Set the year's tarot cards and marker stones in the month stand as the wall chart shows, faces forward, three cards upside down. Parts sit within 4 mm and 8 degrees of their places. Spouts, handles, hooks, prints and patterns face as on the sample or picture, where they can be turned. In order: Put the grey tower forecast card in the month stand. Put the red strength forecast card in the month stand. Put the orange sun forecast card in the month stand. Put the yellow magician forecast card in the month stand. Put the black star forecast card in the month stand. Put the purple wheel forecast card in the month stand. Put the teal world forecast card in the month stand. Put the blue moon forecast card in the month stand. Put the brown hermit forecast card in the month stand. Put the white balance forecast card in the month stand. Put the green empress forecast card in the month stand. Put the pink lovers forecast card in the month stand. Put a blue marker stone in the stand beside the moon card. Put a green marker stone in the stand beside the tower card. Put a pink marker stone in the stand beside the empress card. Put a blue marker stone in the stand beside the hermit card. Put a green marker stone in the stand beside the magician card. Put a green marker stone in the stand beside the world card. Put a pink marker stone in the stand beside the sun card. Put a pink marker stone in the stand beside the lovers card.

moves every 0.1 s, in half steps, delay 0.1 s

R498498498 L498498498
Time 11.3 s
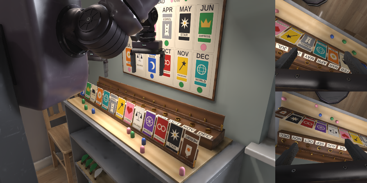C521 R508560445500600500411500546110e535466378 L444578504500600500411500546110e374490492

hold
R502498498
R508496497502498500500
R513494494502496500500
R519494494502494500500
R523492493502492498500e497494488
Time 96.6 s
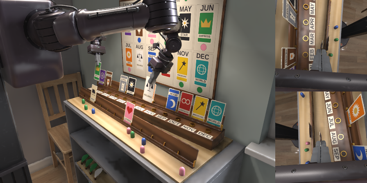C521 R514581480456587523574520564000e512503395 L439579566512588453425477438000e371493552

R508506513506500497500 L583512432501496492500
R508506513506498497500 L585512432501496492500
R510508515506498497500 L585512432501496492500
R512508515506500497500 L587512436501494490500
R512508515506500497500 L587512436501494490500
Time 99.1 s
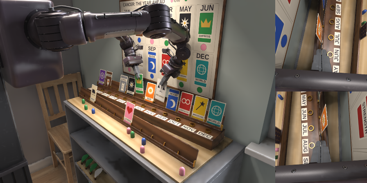C521 R530591499460585535572505570000e511509415 L501591531532585457429491431000e406511540

hold
R496504498 L496504498
R494508499 L494510497
R494510499 L494512497
R496510498 L494510499
R498510496 L492510501
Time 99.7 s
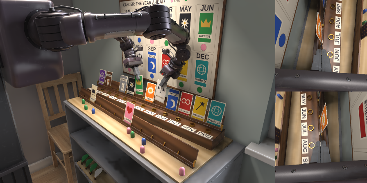C521 R529593499460585535572505570000e511510415 L501593530531585457429491431000e406512540

R497510494 L492510501
R494512497496500496500 L494512497502502504500
R488516501491500493500 L497516492507502505500
R485516506489500491500 L499518488509502509500
R485516506489498491500 L498518486511500511500
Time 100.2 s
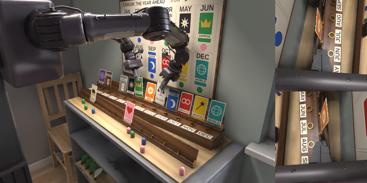C521 R529597499462587532572506569000e511511417 L501596530529586459428491431000e408513539

R486514504491498493500 L499514488509500507500
R490510501 L497512492504500504500
R492504501498500498500 L496506496502500502500
hold
R496498498
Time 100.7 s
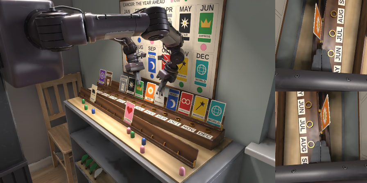C521 R527600500466590526571506570000e510511420 L501600528524590464428491431000e412513535

hold
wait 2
L494498497
R494496497
L494498497
hold
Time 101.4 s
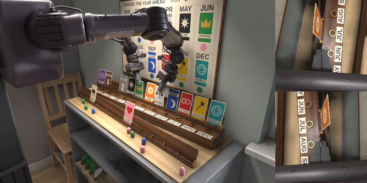C521 R527600500466590526571506570000e510511420 L501600528524590464428491431000e412513535

hold
R496498498498500500540 L494498497500500500537
R496498498498502500500 L494498497500502500500
L494498499
hold
